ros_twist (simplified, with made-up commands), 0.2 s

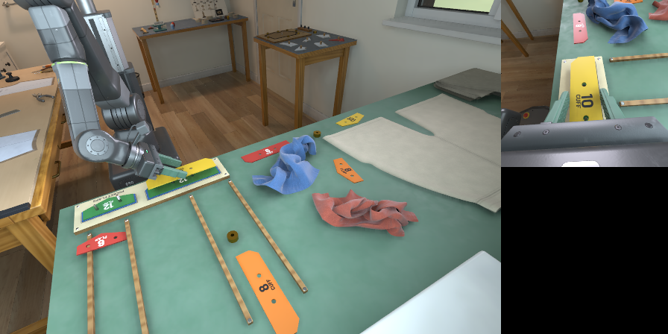R 407 100 838, -2 77 -64, 100 3 0, 51. Base. Camera 1059 56 1302, -73 30 -61, 43 90 -8

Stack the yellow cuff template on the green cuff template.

twist: {linear: {x: -0.001, y: 0.000, z: -0.024}, angular: {x: 0.00, y: 0.00, z: 0.00}}
gripper: {position: 0.043}
cmd_vel: {linear: {x: 0.000, y: 0.000}, angular: {z: 0.00}}
